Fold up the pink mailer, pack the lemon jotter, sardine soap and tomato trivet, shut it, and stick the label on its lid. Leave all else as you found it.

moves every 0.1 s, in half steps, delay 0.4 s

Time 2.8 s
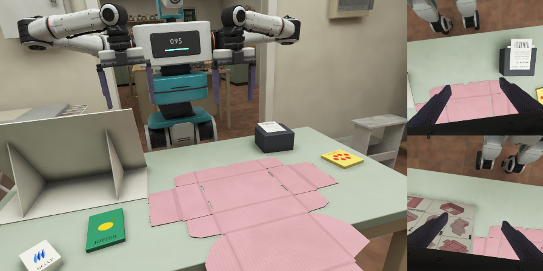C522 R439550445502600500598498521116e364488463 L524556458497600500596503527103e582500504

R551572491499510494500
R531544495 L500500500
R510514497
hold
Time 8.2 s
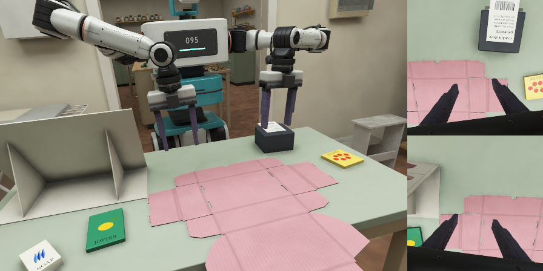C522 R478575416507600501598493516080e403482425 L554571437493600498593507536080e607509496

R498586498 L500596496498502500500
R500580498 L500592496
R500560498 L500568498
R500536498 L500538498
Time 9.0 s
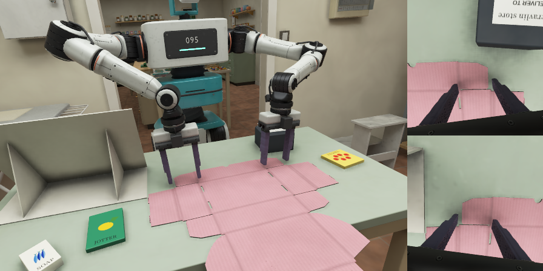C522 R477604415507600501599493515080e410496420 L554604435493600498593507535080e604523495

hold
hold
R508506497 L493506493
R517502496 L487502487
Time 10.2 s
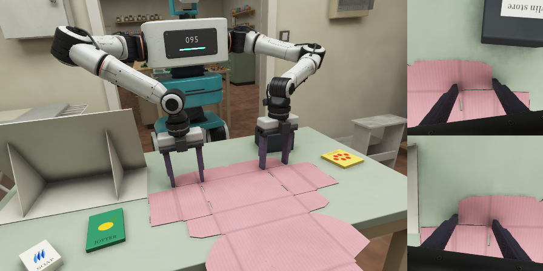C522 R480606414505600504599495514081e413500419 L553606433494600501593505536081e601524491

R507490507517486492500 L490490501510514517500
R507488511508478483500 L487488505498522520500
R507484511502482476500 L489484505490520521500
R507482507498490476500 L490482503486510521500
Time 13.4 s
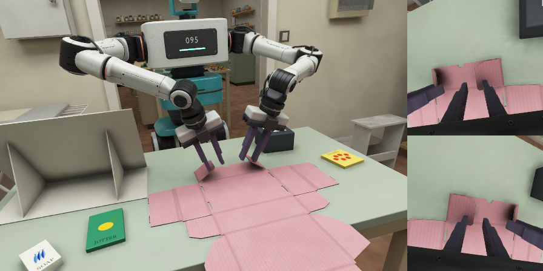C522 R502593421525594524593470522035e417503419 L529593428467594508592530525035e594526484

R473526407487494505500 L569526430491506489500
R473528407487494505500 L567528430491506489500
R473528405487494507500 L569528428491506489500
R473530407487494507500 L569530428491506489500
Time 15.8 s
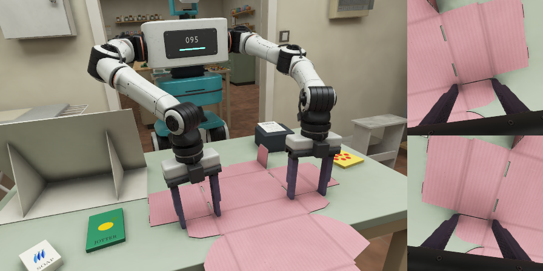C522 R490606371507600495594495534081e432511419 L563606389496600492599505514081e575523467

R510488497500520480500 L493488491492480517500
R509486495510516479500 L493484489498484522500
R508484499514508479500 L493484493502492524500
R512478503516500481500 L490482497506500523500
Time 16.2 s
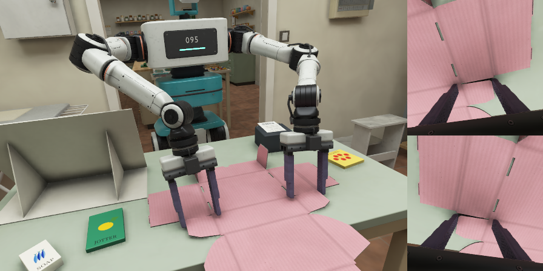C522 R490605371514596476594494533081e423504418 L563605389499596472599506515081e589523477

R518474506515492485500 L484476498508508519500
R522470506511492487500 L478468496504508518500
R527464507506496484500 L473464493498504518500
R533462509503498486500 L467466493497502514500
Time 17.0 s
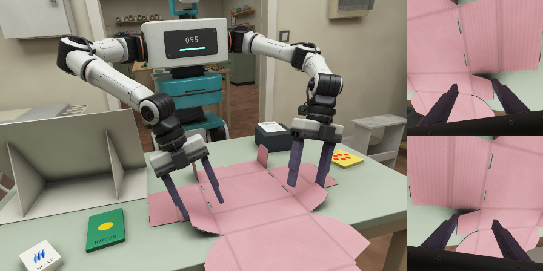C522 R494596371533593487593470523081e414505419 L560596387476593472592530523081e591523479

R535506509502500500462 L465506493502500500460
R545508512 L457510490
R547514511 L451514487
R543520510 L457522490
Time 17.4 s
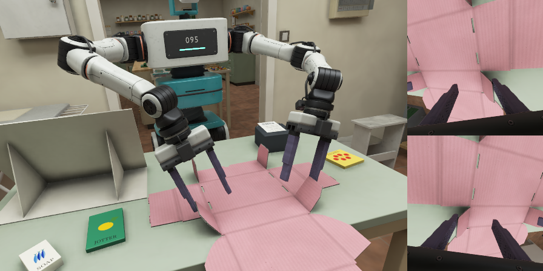C522 R499593372537592490591466523072e415505419 L555593387472592474591534523075e589522477

R535524507 L467524491
R524524504 L478524496
R514524503 L484524496
R508520501 L492522497
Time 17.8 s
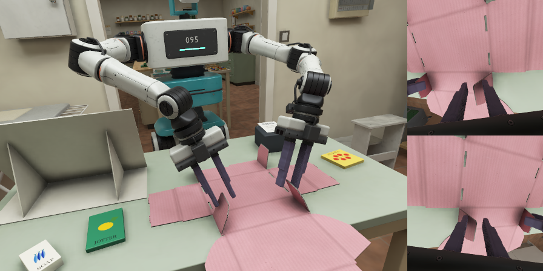C522 R507595375537593491591466522035e423507418 L546595384472593475591534523035e584523473

R504518500 L496516498
R502514500 L498514500
R500506500 L500506500
R500480500 L500482500
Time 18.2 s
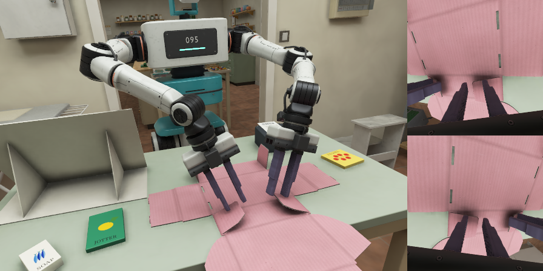C522 R513600376537593491591466522034e429511419 L541600383472593475591534523035e580526471

R500452500500498502500 L500452500500502498500
R500424500497494514500e512442497 L500424500501504486500
R496418498494492525517e538432504 L504416500504504476525
R484438482497496526500 L518436502510490483500
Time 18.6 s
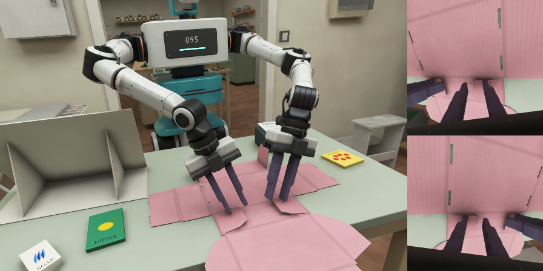C522 R514602376537593491591466522034e430512419 L540602383472593475591534523035e579527471

R467468469504500524500 L534462503513472493500
R462486460506502523500 L542470502512462497500
R460496460506502523500 L542472502510460499500
R460506460506502523500 L544472502510460499500
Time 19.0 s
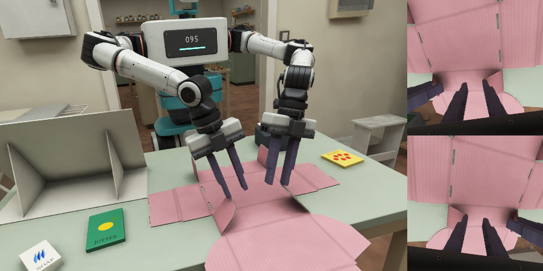C522 R513588376528595489593475527034e432502419 L540588383480595477594525521035e580518469

R463514464504502520500 L540474504510464499500
R478512480503502512500 L524484502508478499500
R491504493
hold
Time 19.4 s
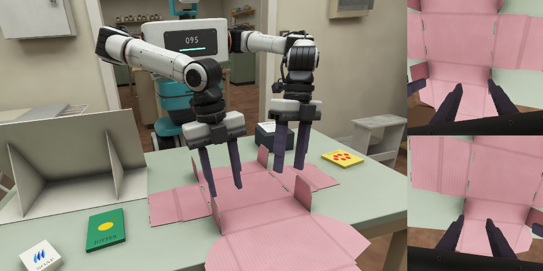C522 R506584368511599493596491525052e442501421 L549581384489598481587519546060e579513468

hold
R500518498
R500536498
R502546500
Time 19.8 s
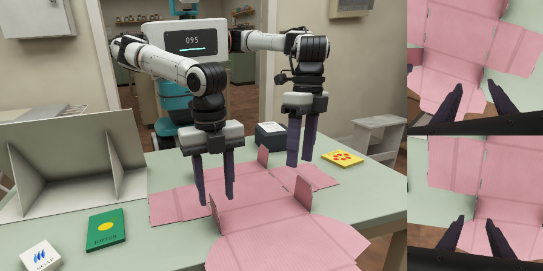C522 R501586363502600496597499524052e452507424 L554577384492599485577515562060e579510467

R502544498
R502542498
R500538498
R500524500
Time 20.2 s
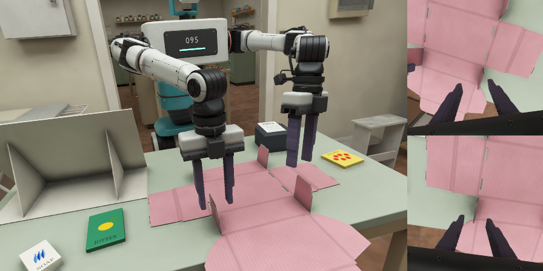C522 R500589363501600495597500524052e453509424 L554577384492599485577515562060e578510467

hold
R500500498
R500500498498500500460
R500500500500500500460e506502503
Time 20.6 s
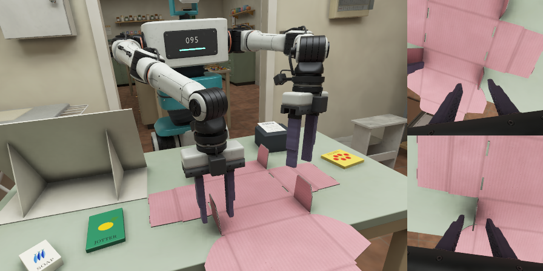C522 R500599363502600495597500524052e459517428 L554577384492599485577515562060e578510467

R498498498500500500460
R502500502500500500460
R500500500500500500473
R500500500
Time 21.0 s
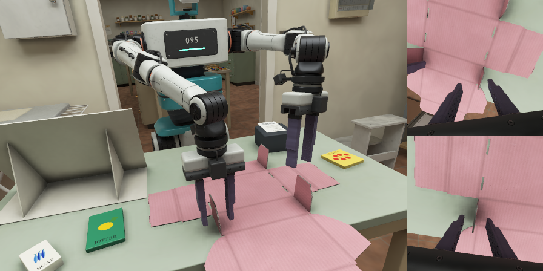C522 R501600363502600495597500524052e459517428 L554577384492599485577515562060e578510467

hold
hold
R500500498498500500500 L500500500500498500540
R501498494494500499500 L500498504500494500540
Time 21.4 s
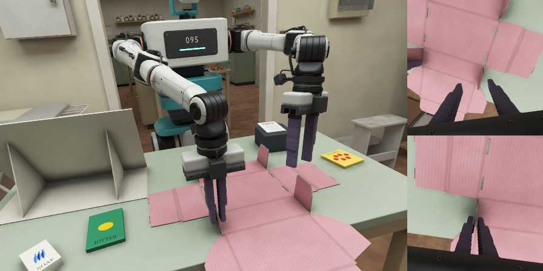C522 R501600363501600495597500524012e460518429 L554577384492599485577515562060e578510467

R500496500490500499500 L499498510502492500540
R498496504488500497500 L501498512504490500540
R499496508488500495500 L499496512504488500537
R499496506490500497500 L499496510504488498500
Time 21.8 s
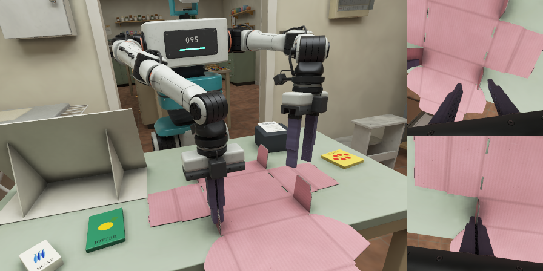C522 R501600363501600495597500524002e459517428 L554577384492599485577515562060e578510467

R500496504490498497500 L499498510504488498500
R500492504480500496500 L498496518504482500500
R497488508471500493500e453440491 L499494528508472499500
R495488512465500491500e454444494 L497492534510466499500
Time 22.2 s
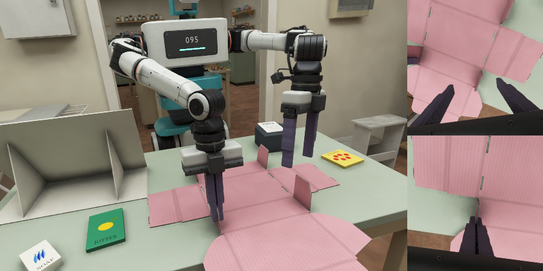C522 R500599363503599487597501524002e446510422 L554577386493599486573514567100e580509468

R494490516465500491500e454470496 L495492536510464499500
R496490518465498491500e454494496 L499492536510462499500
R498490518463498490500e456512496 L497490536512462499500
R498492516461500492500e468522497 L497490534512464499500
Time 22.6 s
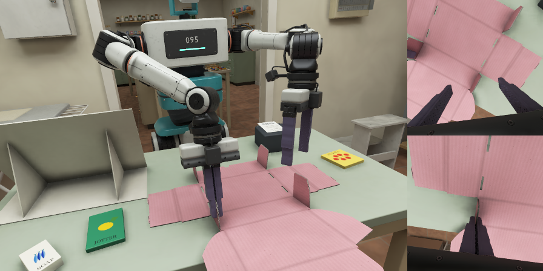C522 R500597364505597475597501524002e438501420 L554576389495599489563512576109e581508468

R496492516461500492500e480524498 L497492534510464499500
R496496518463500492500 L499500536510464499500
R496498518463500492500 L497508534512464501500
R496500516465500493500 L497516526512466501500
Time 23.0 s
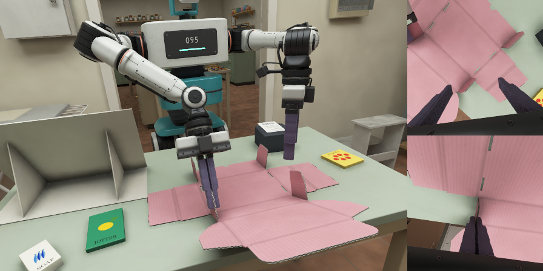C522 R499594368513584448597500524002e428498419 L553574398499600497536503593109e583507470

R496502516469500493500e526522501 L498524516510468499500
R496504516475500494500e566482504 L499528510508470499500e493506493
R497506508486500497500e560472506 L499532506510468499500e488510495
L500534502508468499500e487514493
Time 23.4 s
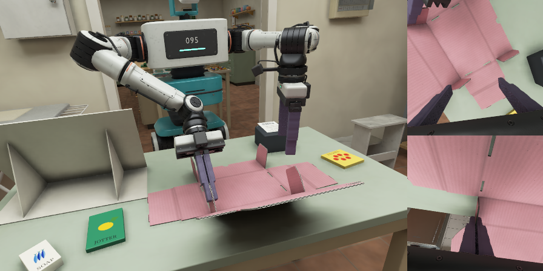C522 R498592371517568428597500524002e425504418 L552573405499600503513497599109e585507471

L498534502506480499500
L500524500
L500516500
R498508500500502502533 L500518500
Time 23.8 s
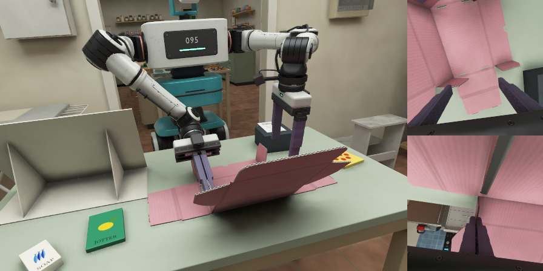C522 R498591375522548415597499525002e434503419 L552579408497599511485488598109e583509470

L502518500
hold
hold
hold
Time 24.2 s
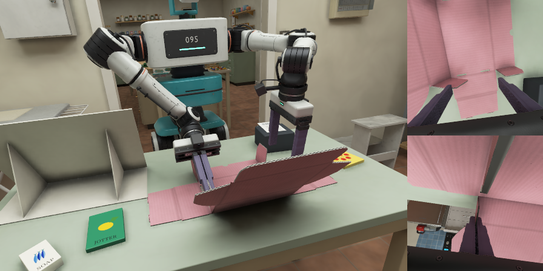C522 R498591375522549415597499525002e435502419 L552583409497599513475486596108e582512469

hold
R500494502
R494474524
R490458545500500500517
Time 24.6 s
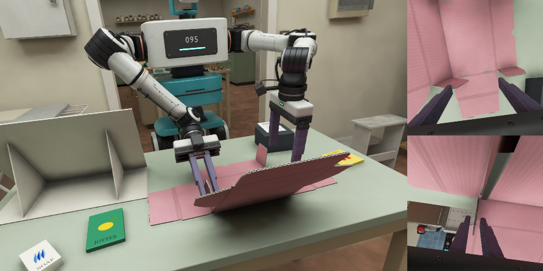C522 R498592375521549415597500524034e435503419 L552583408497599511475489596109e583512469

R489464551506500501500 L499516508
R487476549510500503500
R487482549512500503500
R487486549514500503500
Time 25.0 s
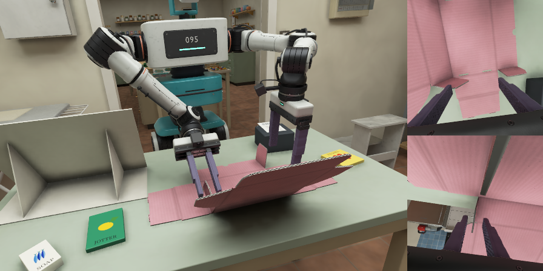C522 R497589377521549415597500524035e434501419 L552583408497599511475489596109e583512470

R489486549514500503500
R489488549514502503500
R489492549512502503500
R487496551512500505500
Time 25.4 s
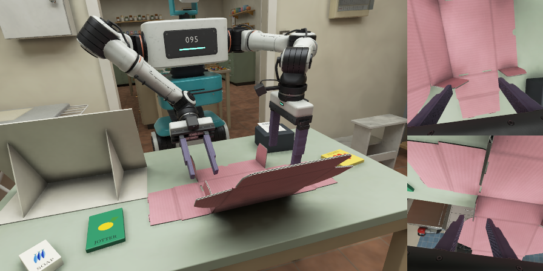C522 R494583389521554418597500525052e431495419 L552583408497599511475489596109e583512470

R487498551514500505500
R487498551514500503500
R489502551514500503500
R489510549514500503500
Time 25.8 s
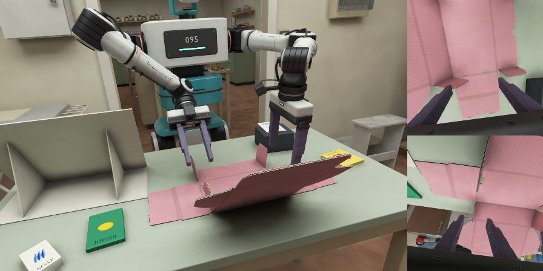C522 R491580400519562424597500524052e430490420 L552583408497599511475489596109e583512470

R489520547512500503500e510504499
R490530543512500503500
R493540535514500503500
R495542526514500503500
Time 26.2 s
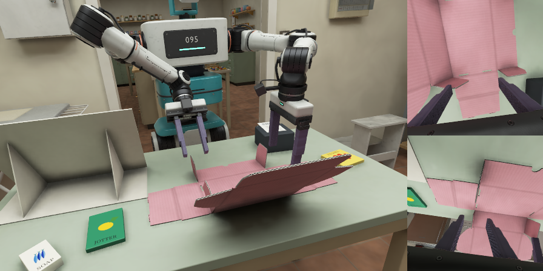C522 R488579411518569430597500524052e429488420 L552583408497599511475489596109e583512470

R499526512
R500508502
hold
hold
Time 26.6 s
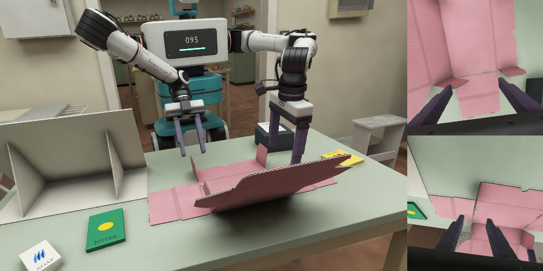C522 R486585422516577438597500524052e431491420 L552583408497599510475489596109e583512470

hold
hold
hold
R502502496
hold
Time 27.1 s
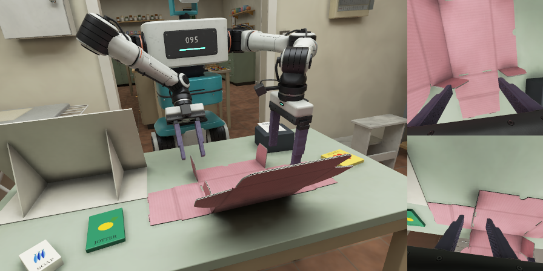C522 R485589423515579440597500524052e432493420 L552583408497599511475489596109e583512470

hold
R502504498
R503518488
R504534478
R503540474
R502538476500498500500
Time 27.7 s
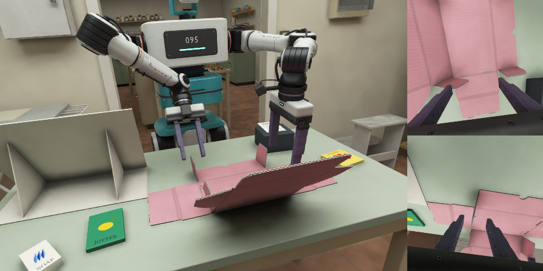C522 R486589423515579440597500524052e432493420 L552583408497599511475489596109e583512470

R501524486
R501508494
hold
R502500498500500500460
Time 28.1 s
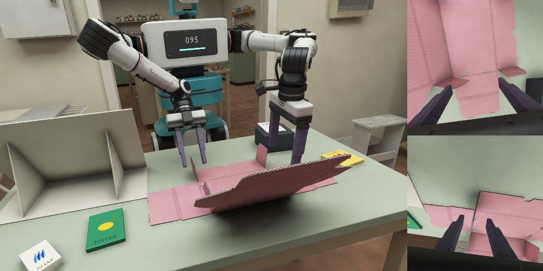C522 R486595419515579440597500524052e431497419 L552583408497599511475489596109e583512470

R502500500500500500460
R500502500500500500460
R500502500
hold
R500500498502500500462
hold
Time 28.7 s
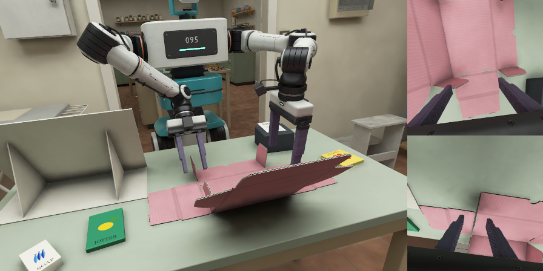C522 R486598418515578440597500525052e431499419 L552583408497599511475489596109e583512470

hold
hold
hold
R500502498502500502500
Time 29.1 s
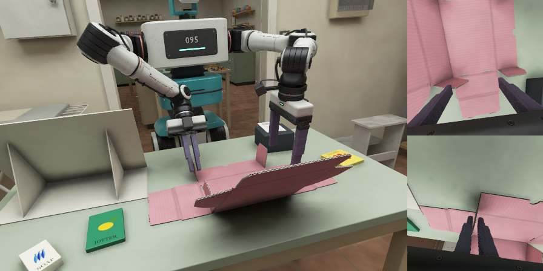C522 R486598418515579440597500525012e431499419 L552583408497599511475489596109e583512470

R501502494516500506500
R501500490529500509500
R501498486535500509500
R501498486535502509500e460490502
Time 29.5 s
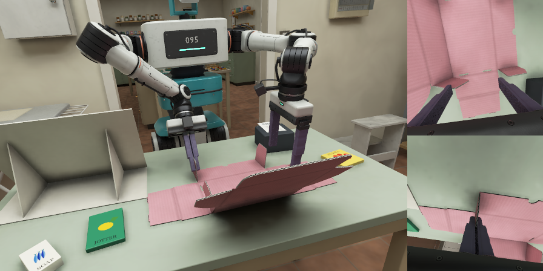C522 R487597418516579441597500525002e431498419 L552583408497599511476489596109e583512470

R503500486537502510500e466500501
R503502486537502508500e480502500
R504502484535502507500
R503502486535502509500
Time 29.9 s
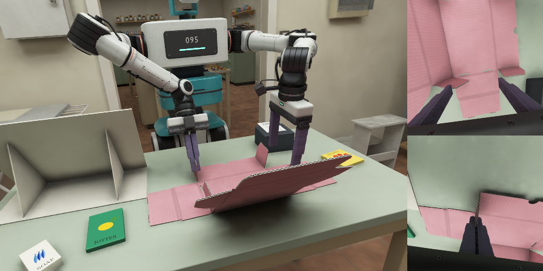C522 R487597416511589456597500526002e425492419 L552583408497599511475489596109e583512470

R503504486535502509500
R505506486537502510500
R505506486537502510500
R505506486535502509500 L499518508506502503500
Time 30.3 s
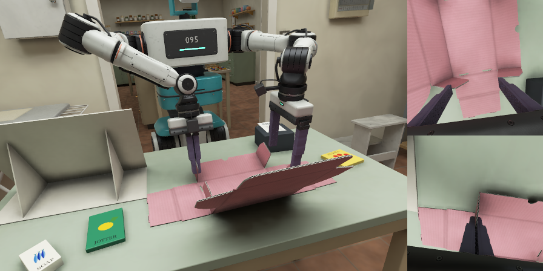C522 R487597413504598483597500526002e420493419 L552583408498599511475489596109e583512470

R505508486533502509500 L498520516500500500500
R505508486531502507500 L496524522492500497500
R503504492520502504500 L498526518490500497500
R502502496506502501528 L499524512490500497500
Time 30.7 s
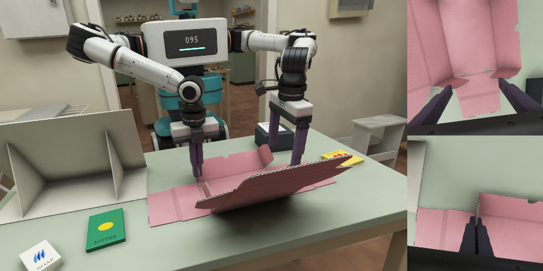C522 R488597411497599511597500526002e424499419 L552583408498599511475489596109e583512470

L499522508
hold
hold
hold
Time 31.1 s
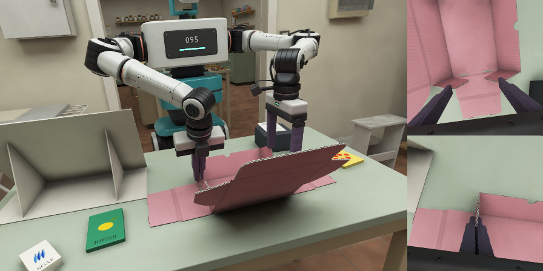C522 R489598409491594533597500526002e433508419 L551585410500600501474499597109e588512474

L499524508502502500500
R500502496498500500500 L499524508502502500485
R503504488492500499500
R506508482484500496500 L501526506502500500468
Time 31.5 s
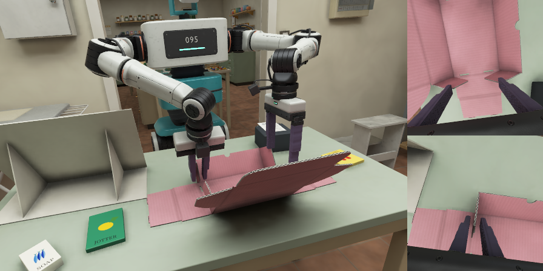C522 R489598409492594533597500525030e433508419 L551585410500600499474501597109e589512475

R506510478480500494500 L501530506
R506510476478500494500 L501532506502500500460
R508508477478500496500 L502528504502502500476
R506508476480500496500 L504526502502502498479
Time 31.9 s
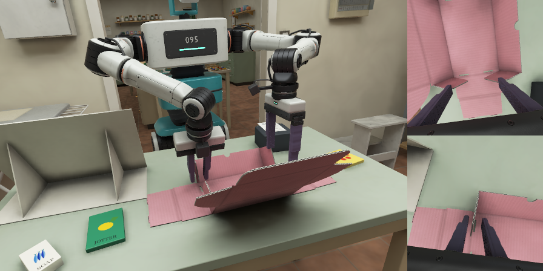C522 R489599408492595531597500525030e432507419 L551585410500600499475501597109e589512475

R506510476480500494500 L504528502
R506510478480500494500 L502524500500500500488
R506508478478500494500 L502528502
R506508476478500494500e498484500 L502524502502500500492
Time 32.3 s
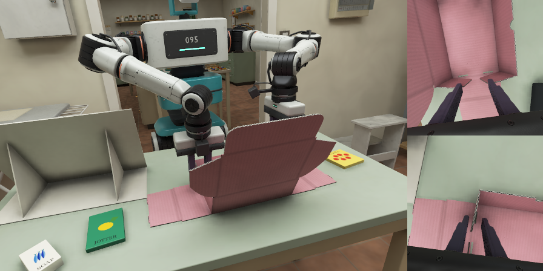C522 R491600403496599515597500525030e429504419 L551587410500600499475501597060e589513475

R506510476480500496500 L504528502
R508508479482500496500 L502526500502502500492
R505506488488500497500 L502530500
L500526500500500498500
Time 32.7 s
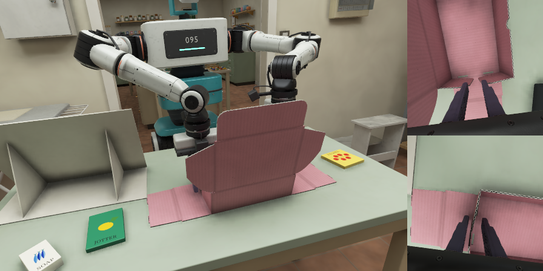C522 R492602398500600499597500525030e427502418 L551589410500600499475501597032e589514475

hold
hold
hold
hold
